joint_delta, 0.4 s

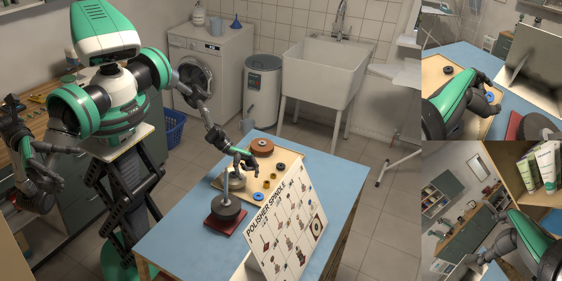R joints 12 44 62 133 63 -97 82, 342 -461 518, 81 49 -32, 51 -86 -3, 96, tips 15 -12 123, 21 106 124, 4 106 125, -13 107 122, -28 104 102. L joints 16 46 -41 115 -5 -54 125, 527 159 112, 56 -55 -63, -71 -71 -1, 32, tips 15 -15 124, 15 -79 125, 6 -44 74, -10 -40 66, -21 -39 60. Torso joints 386. Base. Camera 1018 -836 1076, -45 68 -58, 84 55 -2

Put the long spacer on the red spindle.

R499498500500499501499500 L448504549400415576611500t500500500i500500500m500500500r500500500l500500500 B500500500
